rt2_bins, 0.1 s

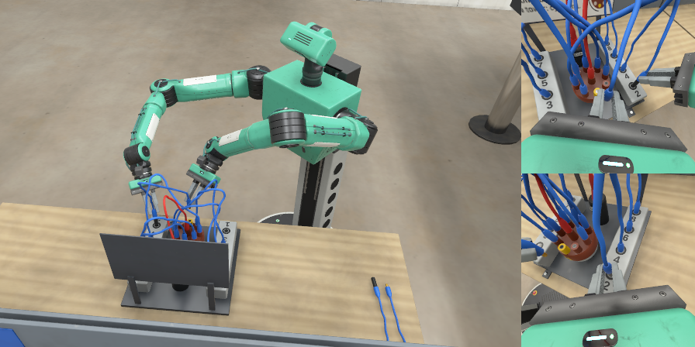R 710 -136 135, 23 67 -71, 95 -32 0, 15. L 606 -51 177, 75 12 -65, 15 -99 0, 15. Base. Camera 1185 821 1219, -55 -51 -66, -71 71 4

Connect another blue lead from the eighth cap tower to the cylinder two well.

0 128 128 128 128 128 128 254 137 130 125 128 127 131 255 128 128 128
